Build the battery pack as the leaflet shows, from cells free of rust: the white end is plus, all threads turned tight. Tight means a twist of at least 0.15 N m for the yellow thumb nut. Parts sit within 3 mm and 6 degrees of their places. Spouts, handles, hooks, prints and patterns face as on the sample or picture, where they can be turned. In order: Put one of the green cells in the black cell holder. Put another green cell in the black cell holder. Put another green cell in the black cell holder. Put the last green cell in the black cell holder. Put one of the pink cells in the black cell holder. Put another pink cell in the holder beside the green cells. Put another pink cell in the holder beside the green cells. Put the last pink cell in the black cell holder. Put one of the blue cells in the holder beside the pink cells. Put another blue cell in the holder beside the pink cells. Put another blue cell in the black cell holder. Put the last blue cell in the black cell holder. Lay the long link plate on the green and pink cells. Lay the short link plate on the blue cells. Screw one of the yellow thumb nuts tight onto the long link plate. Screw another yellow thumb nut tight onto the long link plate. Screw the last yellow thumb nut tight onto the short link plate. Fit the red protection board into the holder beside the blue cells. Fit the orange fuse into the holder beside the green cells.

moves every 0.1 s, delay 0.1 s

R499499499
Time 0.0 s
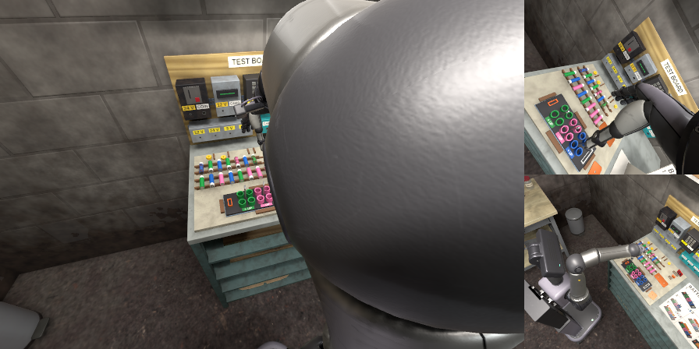C543 R494569354500600500452500588081t513490603i518589604m503590605r489590602e510514261 E471543

Rm500499500
Ri498500500m500484499r500491501
Ri496500500m500463488r500464495
Ri496500500m501454468r502447472
Rm502466464r502458456
Rm501485474r502482465
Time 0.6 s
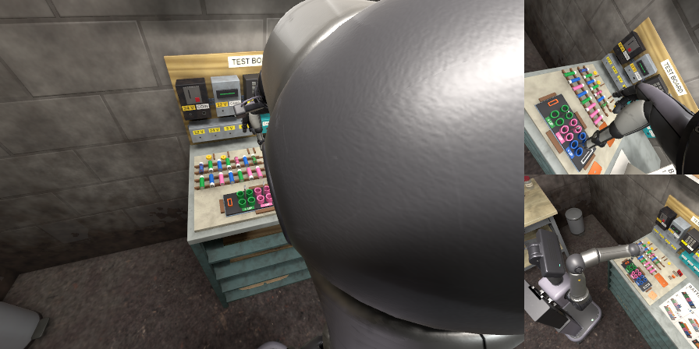C543 R494569354500600500452500588064t513490603i514589604m504544583r490542586e510514261 E471543

Rr501497483
Rm500499494r500499494
Rr500500495
B504501498
B514502494
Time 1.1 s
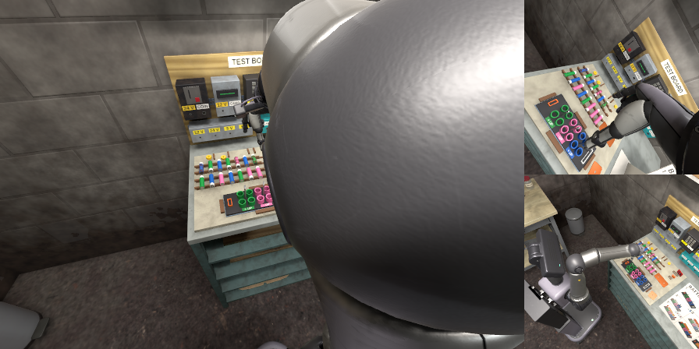C543 R494569354500600500452500588060t513489603i513588604m505536563r492533556e510514261 E471543

B529504488
B542506483
R496503505 B553508478
B560509475
B563509474
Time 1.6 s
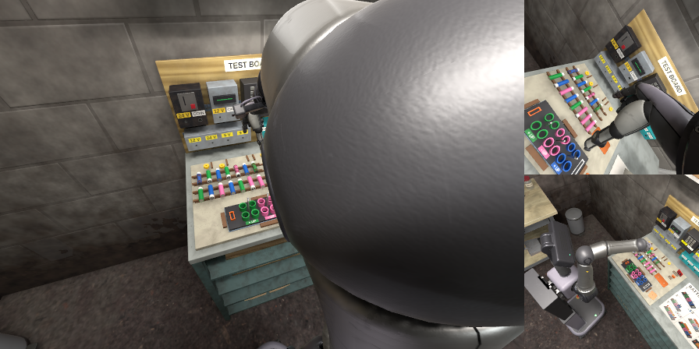C543 R494569354500600500452500588060t513489603i513588604m505536563r492533555e512514260 E471543

B561509474
B556508476
B548507480
B537505485
B523504490
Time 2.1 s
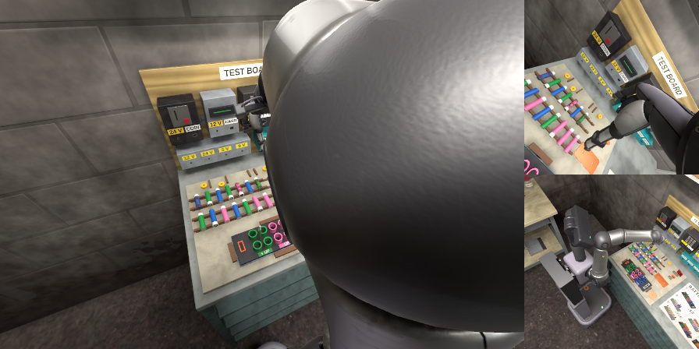C543 R494570354500600500452500588060t513489603i513588604m505536563r492533555e511514260 E471543

B509502496
hold
hold
hold
hold
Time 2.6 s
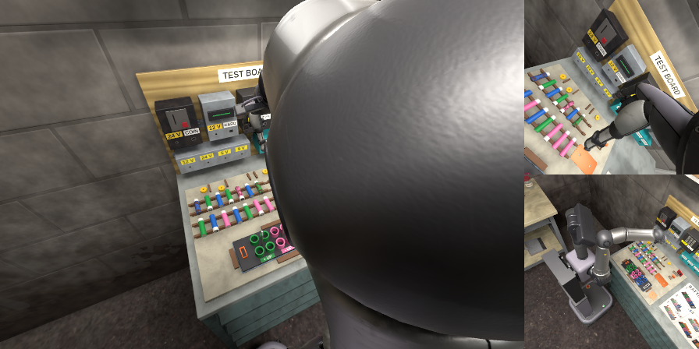C543 R494569354500600500452500588060t513489603i513588604m505536563r492533555e510514262 E471543

hold
hold
hold
E501502
E507515
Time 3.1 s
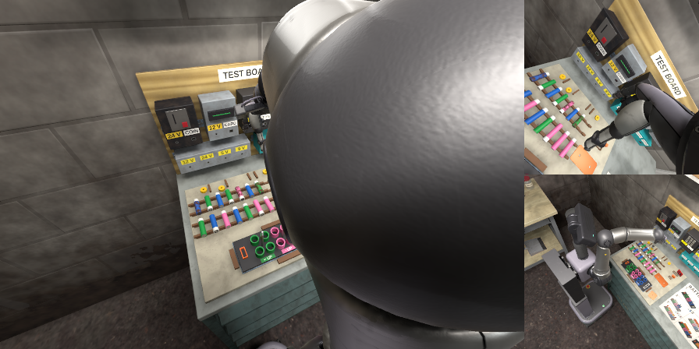C543 R494569354500600500452500588060t513489603i513588604m505536563r492533555e510514262 E471543

E514532
E518541
E514533
hold
hold
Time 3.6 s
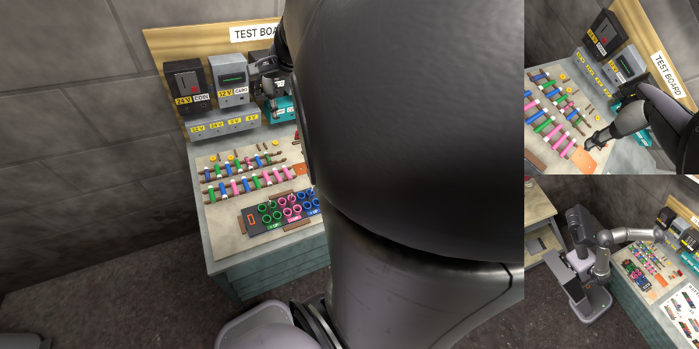C551 R502566355500600500457500591060t513489603i513588604m505536563r492533555e513511262 E475551

hold
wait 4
R497503499499498499500
R491511498496494498500
R483523495492488496500e505502516
R473536492487480495500e509504526
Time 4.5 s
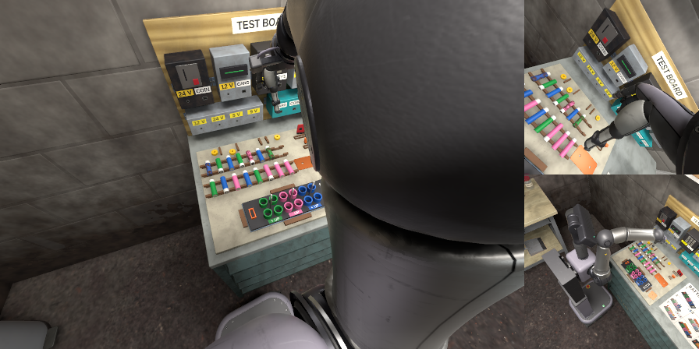C552 R502567355500600499456501590060t513489603i513588604m505536563r492533555e513511263 E475552

R464548487483472493500e513506536
R458556481480465493500e516510546
R454559475478458495500e520516554
R454557471478453497500e523522559
R456551469480450501500e527530563
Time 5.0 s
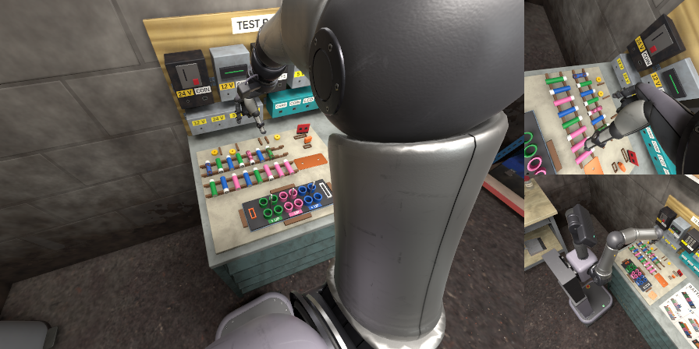C552 R490584350513597480429523566060t513489603i513588604m505536563r492533555e517514276 E475552

R461542472483450505500e531536563
R469532478486452510500e535543561
R479522488490456514500e538549557
R490514500495461517500e540553550
R502508512499468518500e542555543
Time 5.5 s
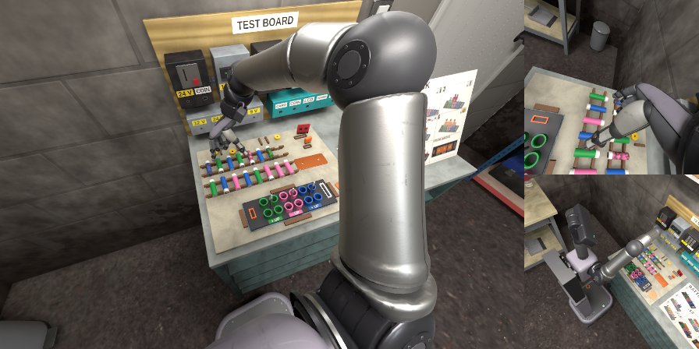C552 R475602339524593471403524497060t513489603i513588604m505536563r492533555e532531303 E475552

R514505522502475518500e543555534
R524504530505482516500e542552526
R533504534506488514500e540548518
R538505534507493511500e536542512
R539505531507497508500e533536506
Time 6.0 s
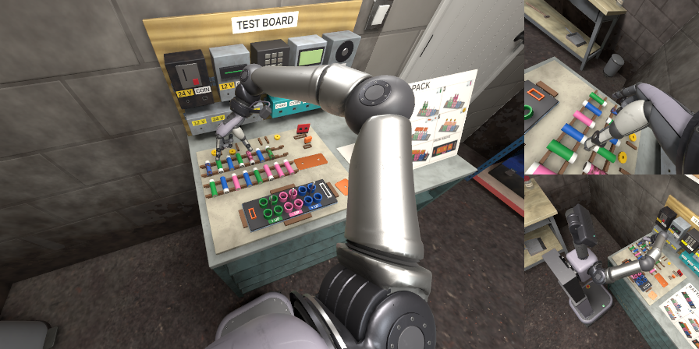C552 R480604347512597479405505469060t513489603i513588604m505536563r492533555e544548313 E475552

R536505526506499505500e526529503
R530504519504500503500e519521501
R520503512503500502500
hold
R504500502
